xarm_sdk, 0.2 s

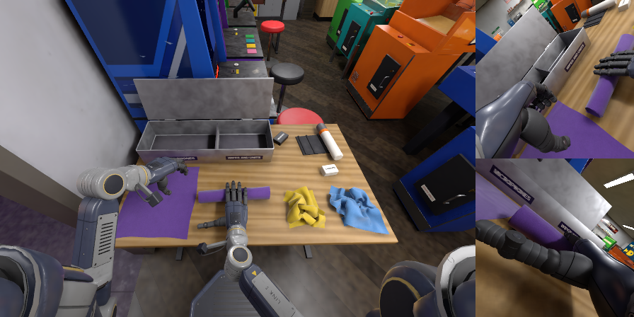R 382 25 -17, 48 3 -88, 88 4 48, 96, tips 123 7 36, 27 144 97, 4 150 106, -18 145 97, -40 124 84. L 418 206 133, 12 -7 -99, -86 49 -14, 66, tips 15 -6 125, 21 -87 125, 4 -87 125, -12 -88 122, -28 -90 109. Base. Head 0 52. Camera 106 1 659, 61 0 -79, 0 -100 0
right.set_servo_cartesian([382.1, 25.3, -17.1, 151.4, -0.2, 92.6])
right.set_gripper_position(850)
right.move_thumb(123.0, 7.2, 35.6)
right.move_index(26.7, 143.6, 97.2)
right.move_middle(4.4, 149.7, 105.6)
right.move_ring(-17.8, 144.6, 97.3)
right.move_little(-39.6, 123.9, 83.6)
left.set_servo_cartesian([418.1, 205.5, 132.5, -171.9, 0.0, -119.4])
left.set_gripper_position(583)
left.move_thumb(14.8, -6.4, 124.6)
left.move_index(20.7, -87.2, 125.2)
left.move_middle(3.6, -87.4, 125.4)
left.move_ring(-12.2, -87.7, 121.8)
left.move_little(-27.8, -89.9, 109.0)
base.move(0.0, 0.0, 0.0)
head.move(0.1, 52.0)

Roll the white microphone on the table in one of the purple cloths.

right.set_servo_cartesian([394.7, 25.9, -21.6, 152.0, -0.2, 92.6])
right.move_thumb(123.2, 7.6, 35.4)
right.move_index(26.7, 142.5, 98.4)
right.move_middle(4.3, 149.5, 105.8)
right.move_little(-39.5, 122.8, 84.9)
left.set_servo_cartesian([418.2, 205.4, 132.5, -171.9, 0.0, -119.4])
left.set_gripper_position(584)
left.move_thumb(14.8, -6.5, 124.6)
left.move_index(20.7, -87.3, 125.2)
left.move_middle(3.7, -87.5, 125.5)
left.move_ring(-12.7, -87.6, 121.1)
left.move_little(-27.8, -89.9, 109.3)
base.move(0.1, 0.0, 0.0)
